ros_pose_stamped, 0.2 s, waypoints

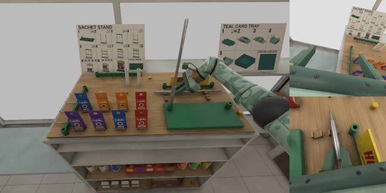R 671 -242 33, 21 58 -79, 98 -10 18, 15. L 465 403 390, 84 1 -54, -4 -100 -8, 110. Base. Head -7 42. Camera 164 -10 482, 73 -9 -68, -12 -99 0
right_pose: {position: {x: 0.6712, y: -0.2415, z: 0.0331}, orientation: {x: -0.680, y: -0.656, z: -0.293, w: 0.147}}
right_gripper: {position: 0.0154}
left_pose: {position: {x: 0.4653, y: 0.4028, z: 0.3905}, orientation: {x: -0.876, y: 0.035, z: -0.480, w: 0.028}}
left_gripper: {position: 0.1100}
base: {forward: 0.0000, left: 0.0000, turn_left: 0.000}
head: {pan: -0.125, tilt: 0.741}

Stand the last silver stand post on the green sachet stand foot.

right_pose: {position: {x: 0.6717, y: -0.2404, z: 0.0306}, orientation: {x: -0.681, y: -0.656, z: -0.292, w: 0.147}}
right_gripper: {position: 0.0000}
left_pose: {position: {x: 0.4653, y: 0.4028, z: 0.3904}, orientation: {x: -0.876, y: 0.035, z: -0.480, w: 0.027}}
